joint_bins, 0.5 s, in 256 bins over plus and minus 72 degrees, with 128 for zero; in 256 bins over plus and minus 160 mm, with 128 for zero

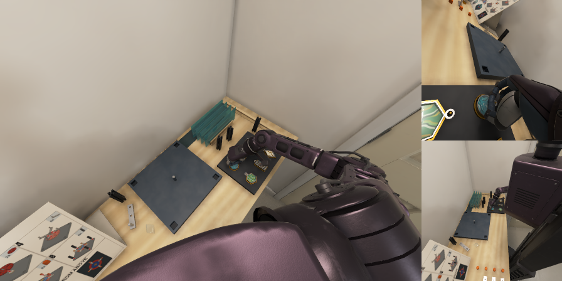R joints 11 54 -41 92 88 -49 -69, 366 -219 881, 0 0 -100, 25 97 0, 0, tips 14 34 89, 18 41 90, 5 37 60, -8 34 53, -17 33 49. Torso joints 847. Base. Camera 115 -25 1554, 50 -17 -85, -33 -95 0

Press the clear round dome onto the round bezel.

128 126 128 124 129 128 124 0 131 140 118 131 118 117 128 128 124 127 128 126 128 128 126 128 128 128 128
